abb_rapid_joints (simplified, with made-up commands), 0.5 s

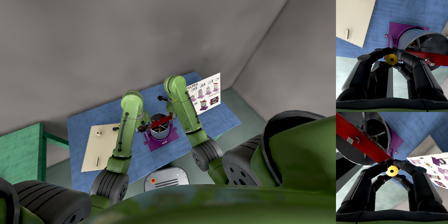R joints -13 -25 74 68 112 157 157, 441 -118 268, 0 0 -100, 85 -53 0, 0, tips 19 -5 146, 18 9 145, -18 6 146, -18 -8 145. L joints -23 -34 77 73 68 -157 -158, 393 64 266, 0 0 -100, 35 -94 0, 0, tips 19 5 146, 18 -8 145, -18 -4 145, -18 5 145. Torso joints 807. Base. Camera 99 -15 898, 50 -11 -86, -21 -98 0
T_ROB_R: MoveAbsJ [-12.6,-25.3,73.8,67.8,111.8,157.2,156.8], v10, fine, tool0;
T_ROB_R: g_MoveTo 0.0;
T_ROB_R: Set_thumb [19.2,-4.5,146.3];
T_ROB_R: Set_index [18.4,8.6,144.9];
T_ROB_R: Set_middle [-18.4,6.2,145.9];
T_ROB_R: Set_ring [-18.4,-7.8,144.8];
T_ROB_L: MoveAbsJ [-23.3,-33.6,77.1,72.6,67.9,-157.1,-158.1], v10, fine, tool0;
T_ROB_L: g_MoveTo 0.0;
T_ROB_L: Set_thumb [19.2,5.5,145.7];
T_ROB_L: Set_index [18.4,-8.3,145.0];
T_ROB_L: Set_middle [-18.4,-3.7,144.8];
T_ROB_L: Set_ring [-18.4,5.3,145.4];
Set_torso [807.2];
Set_base [0.0,0.0,0.0];

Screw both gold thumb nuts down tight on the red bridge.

T_ROB_R: MoveAbsJ [-12.5,-27.9,79.1,63.0,116.6,151.7,130.2], v50, fine, tool0;
T_ROB_R: g_MoveTo 19.3;
T_ROB_R: Set_thumb [18.4,-18.5,146.9];
T_ROB_R: Set_index [18.4,16.8,146.9];
T_ROB_R: Set_middle [-18.4,17.1,146.7];
T_ROB_R: Set_ring [-18.4,-17.8,147.2];
T_ROB_L: MoveAbsJ [-23.2,-37.5,83.8,67.4,61.7,-150.1,-132.8], v60, fine, tool0;
T_ROB_L: g_MoveTo 19.9;
T_ROB_L: Set_thumb [18.3,18.8,146.7];
T_ROB_L: Set_index [18.4,-16.7,147.1];
T_ROB_L: Set_middle [-18.4,-19.0,147.1];
T_ROB_L: Set_ring [-18.4,18.9,147.2];
